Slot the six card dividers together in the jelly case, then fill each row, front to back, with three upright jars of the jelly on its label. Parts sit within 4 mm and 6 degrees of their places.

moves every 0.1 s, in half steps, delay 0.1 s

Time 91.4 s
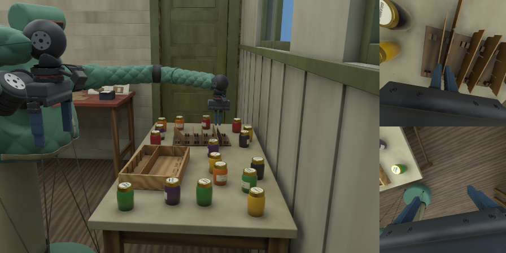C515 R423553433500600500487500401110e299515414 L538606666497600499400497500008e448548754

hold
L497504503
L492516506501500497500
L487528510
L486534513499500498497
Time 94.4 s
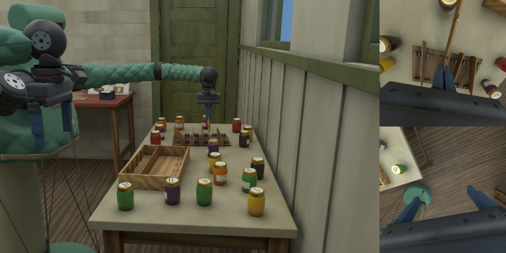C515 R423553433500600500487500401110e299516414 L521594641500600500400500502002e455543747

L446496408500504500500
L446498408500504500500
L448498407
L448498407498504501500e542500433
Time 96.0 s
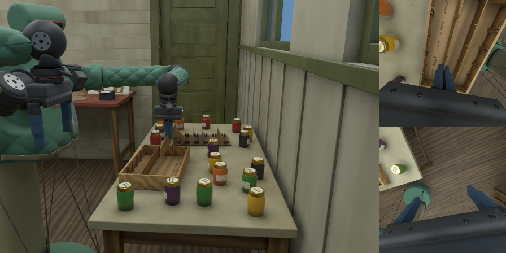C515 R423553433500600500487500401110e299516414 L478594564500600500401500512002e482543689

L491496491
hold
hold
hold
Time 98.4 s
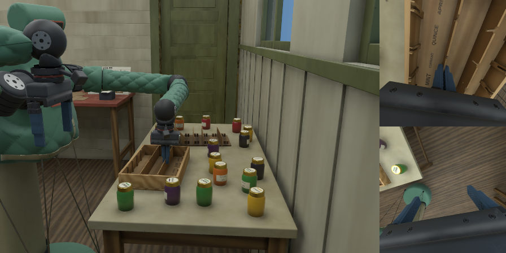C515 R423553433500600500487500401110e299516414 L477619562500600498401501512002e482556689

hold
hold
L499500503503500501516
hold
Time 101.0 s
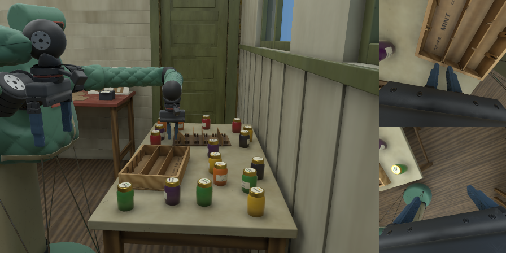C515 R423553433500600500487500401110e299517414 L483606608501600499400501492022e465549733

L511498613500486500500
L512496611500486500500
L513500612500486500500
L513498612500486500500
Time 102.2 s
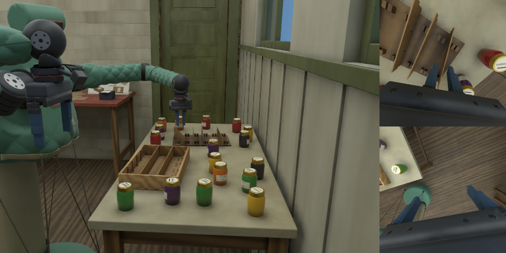C515 R423553433500600500487500401110e299516414 L489606663500600499405500469022e427547773

hold
hold
L495508504
L492518506
L486530508
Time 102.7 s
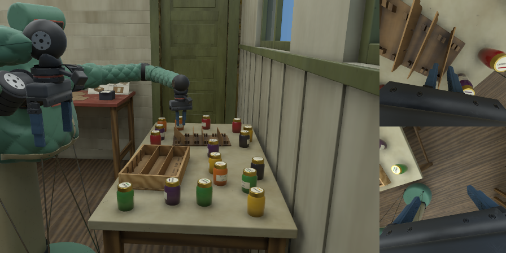C515 R423553433500600500487500401110e299516414 L489607664500600499405500469022e426547774

L485538511
L488540508
L495536504
L498528501
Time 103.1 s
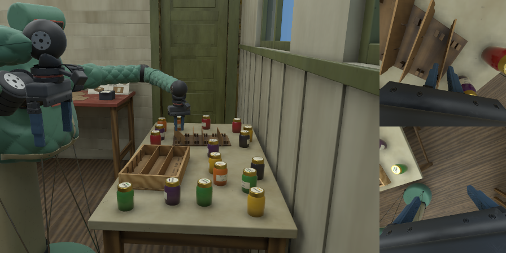C515 R423553433500600500487500401110e299516414 L487615665500600499405500469022e424550775

L500518500
L499508503
hold
hold
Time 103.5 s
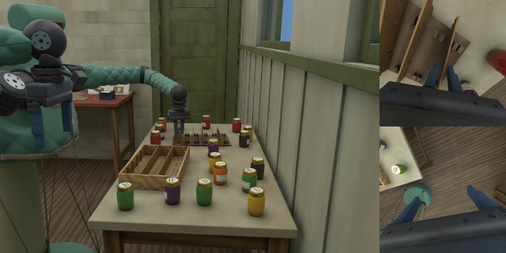C515 R423553433500600500487500401110e299516414 L487619665500600499405500469022e424551774

L498498501500500500478
hold
hold
hold
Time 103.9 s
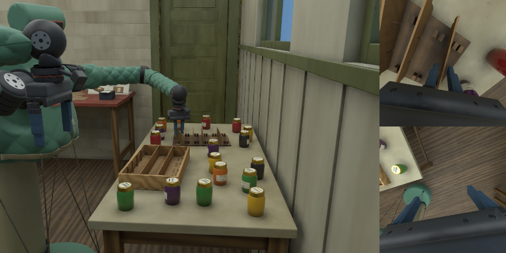C515 R423553433500600500487500401110e299516414 L487619665500600499405500469004e425551774

hold
hold
L499484503
L498464501
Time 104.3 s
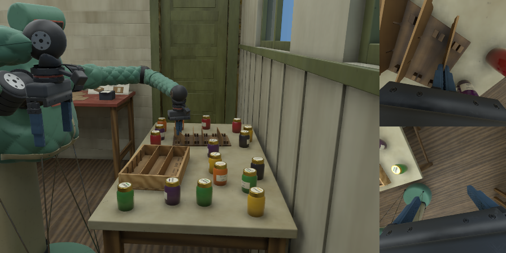C515 R423553433500600500487500401110e299516414 L487619665500600499405500469002e425551774

L497436497500498500500e507478497
L494414487500494500500e516468491
L492410466500486500500
L488424444500476500500
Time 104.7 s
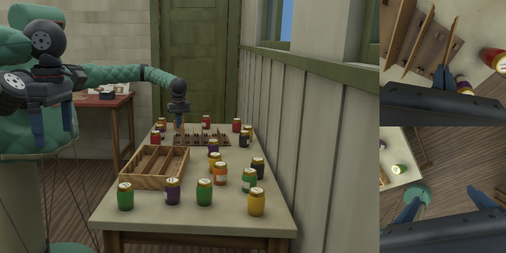C515 R423553433500600500487500401110e299516414 L486604662501600499406500466002e427546773

L486454423500468500500
L483476411500462500500
L481494408500462500500e576496434
L481498412500462500500e571494433
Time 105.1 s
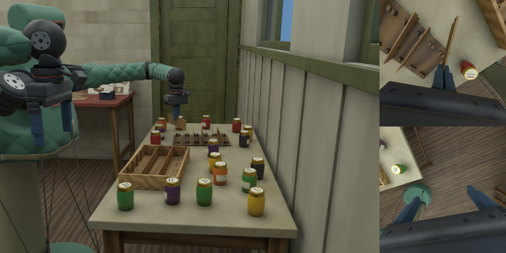C515 R423553433500600500487500401110e299516414 L483596645501600500417500444002e441544762

L479498409500460500500
L480498410500462500500
L481496412499462498500
L482498410499462498500
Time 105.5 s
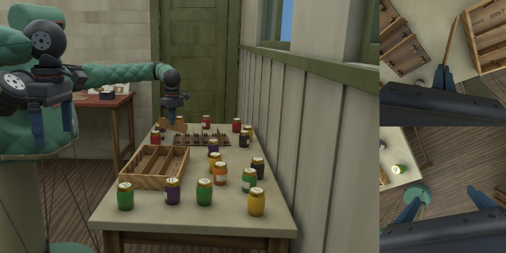C515 R423553433500600500487500401110e299516414 L479596625500600501437501422002e456543746

L482498410498462501500e561500416
L480498410498462501500e557494411
L480498410500462500500
L481500412500462500500
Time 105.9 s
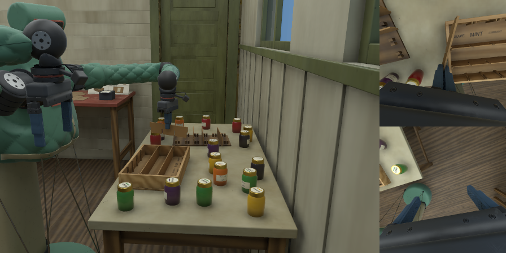C515 R423553433500600500487500401110e299517414 L475596605500600501462501407002e468542728

L483500422499466498500
L486506438499472498500
L490510458497482499500
L493510479498490501500
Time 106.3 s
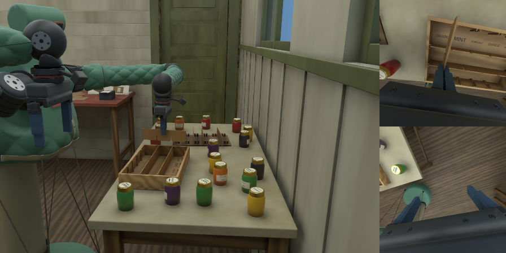C515 R423553433500600500487500401110e299517414 L472597588501600501485501401002e475543714

L494506492
L497500499
hold
L499498503
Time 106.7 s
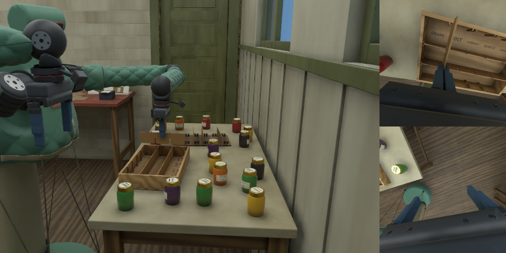C515 R423553433500600500487500401110e299517414 L472599586500600500488500401002e475544712

hold
hold
L499508503501500502500
L499520503500500504500
L499526503500500504500
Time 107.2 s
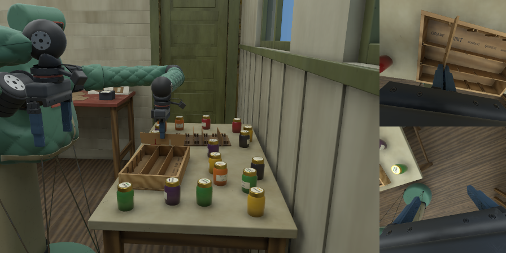C515 R423553433500600500487500401110e299517414 L472601586498600501488501401002e475546712

L499526503
L498524501499500503500
L496522502500500504500
L497524503e502512490
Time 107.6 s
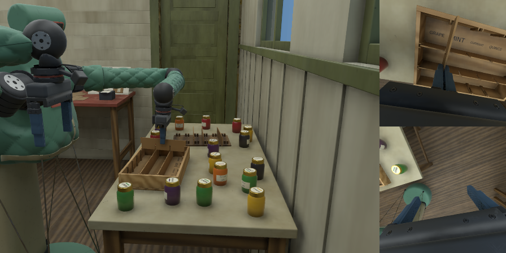C515 R423553433500600500487500401110e299517414 L472607586496600501488500401002e475550712

L499526503
L499522503
L499520503
L499514503499500498500
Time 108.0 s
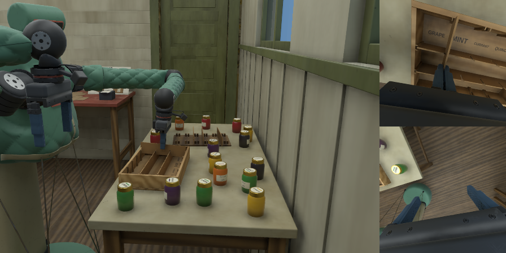C515 R423553433500600500487500401110e299516414 L472613587495600501488500401002e475552712

L501512502
L499514503500500496500
L498520501499500494500
L498522501499500494500
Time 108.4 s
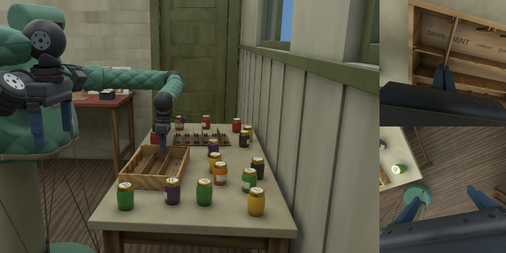C515 R423553433500600500487500401110e299516414 L472617586498600501488500401002e475554712

L499518503499500494500
L497508503
hold
hold
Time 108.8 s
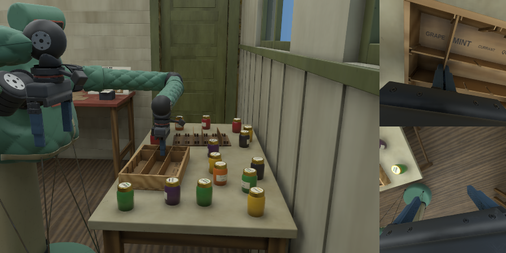C515 R423553433500600500487500401110e299516414 L472619587501600500488500401002e475555712

hold
L498500501500500500516
hold
hold
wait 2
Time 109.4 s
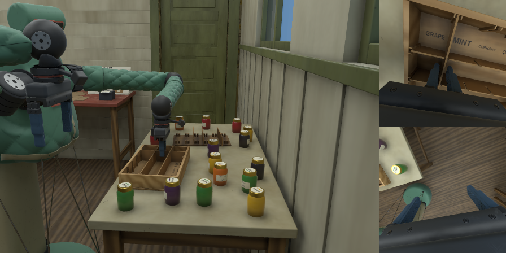C515 R423553433500600500487500401110e299516414 L472620586501600500488501401018e475555712

hold
L499482503
L499464503
L501440506500502500500
L504424514500506500500e500456509
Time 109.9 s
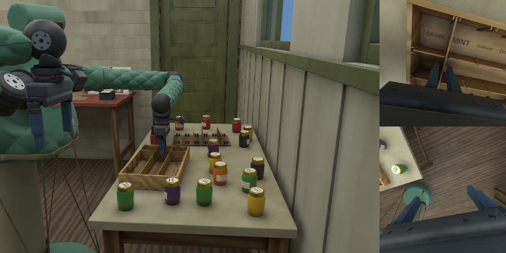C515 R423553433500600500487500401110e299516414 L472615587501600500488501401018e475552713

L512432532500516500500
L520458550500526500504
L526482563498532501500
L532492571500536500500
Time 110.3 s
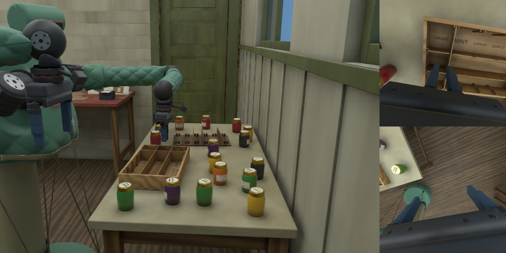C515 R423553433500600500487500401110e299516414 L476603594501600500474500404019e471546722

L533498575500540500500
L532498571500540500500
L530498572500538500500
L531498574500538500500e465498550
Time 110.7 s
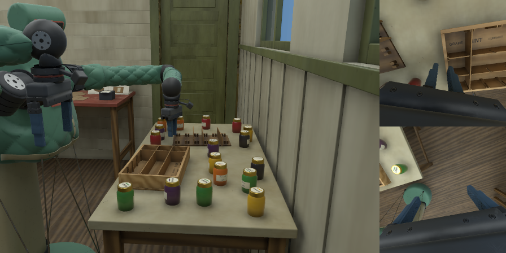C515 R423553433500600500487500401110e299516414 L483603610501600500447500415022e463546736

L533498575500538500500e465492550
L533498575500538500500
L533498575500540500500
L533496575500540500500
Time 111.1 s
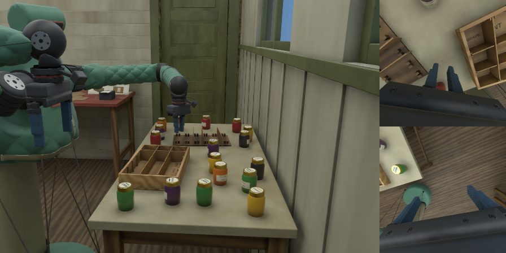C515 R423553433500600500487500401110e299516414 L490603626500600499425500434022e454545749

L533498573502538499500
L533498573502538499500
L532496571500538500500
L531498574500538500500e467494534
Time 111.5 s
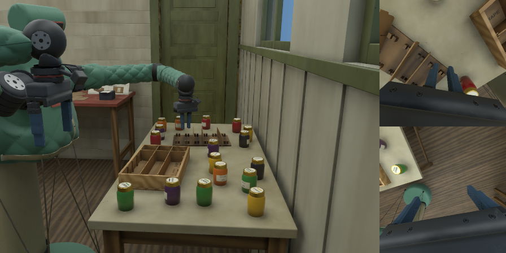C515 R423553433500600500487500401110e299516414 L498603641500600500409500459022e445546758

L532498576499540498500
L532498571499538498500
L528502564500534500500
L524504553500528500500
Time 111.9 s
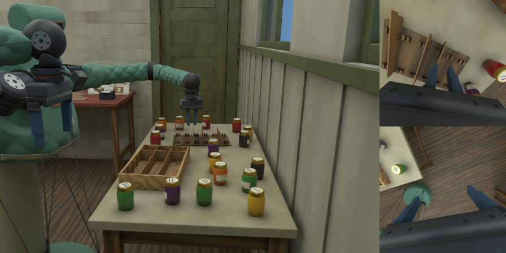C515 R423553433500600500487500401110e299516414 L505603657500600499401500487022e437545765

L513510534500518500500
L506514519500508500500
L502510510
hold
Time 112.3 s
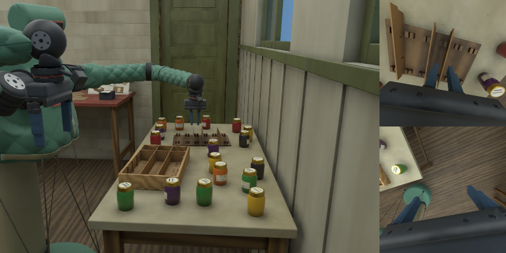C515 R423553433500600500487500401110e299516414 L508605663500600499400500498022e435546767

hold
L495506504
L494516507500502500500
L490530511
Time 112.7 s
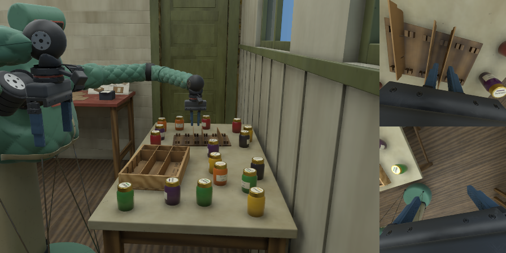C515 R423553433500600500487500401110e299516414 L508607664500600499400500498022e435547767

L488538512
L492540508
L495538504e505510496
L498530501
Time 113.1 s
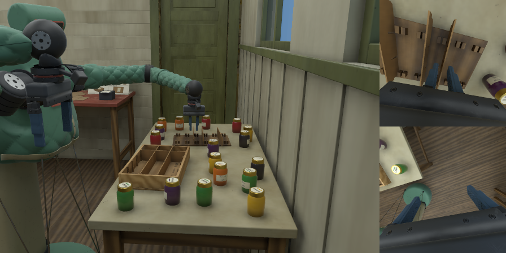C515 R423553433500600500487500401110e299515414 L506616665500600499400500499022e433550768

L498516501
L499508503
L499500503
hold
